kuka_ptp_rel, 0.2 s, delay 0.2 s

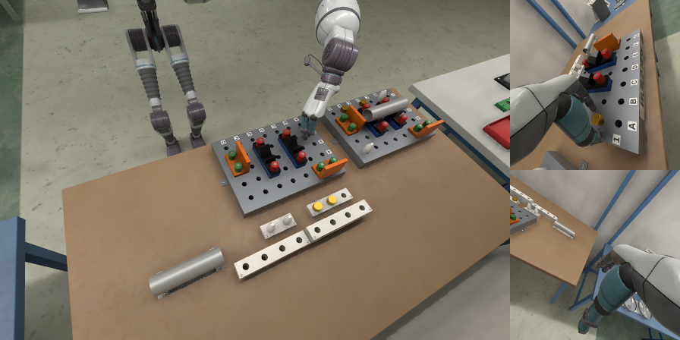R joints 94 89 -29 131 -94 87 -139, 542 -404 315, 0 0 -100, 100 0 0, 119, tips 21 -14 152, 30 130 154, 6 130 155. L joints 128 73 -103 101 101 -44 -31, 751 402 63, 14 7 -99, -64 77 -4, 29, tips 21 -22 153, 22 -89 155, 9 -54 92. Torso joints 349. Base. Camera 1169 -41 674, -45 27 -85, 38 92 9

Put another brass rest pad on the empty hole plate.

R: PTP_REL {A1 -0.14, A2 -0.10, A3 -0.14, A4 -0.06, A5 -0.18, A6 -0.07, A7 0.00}
L: PTP_REL {A1 1.83, A2 -2.98, A3 0.12, A4 -3.82, A5 2.36, A6 -1.96, A7 -0.79}
L: GRIP(24.3)
L: SET_thumb({thumb_x 0.3, thumb_y -3.5, thumb_z 0.0})
SET_torso({t1 1.1})
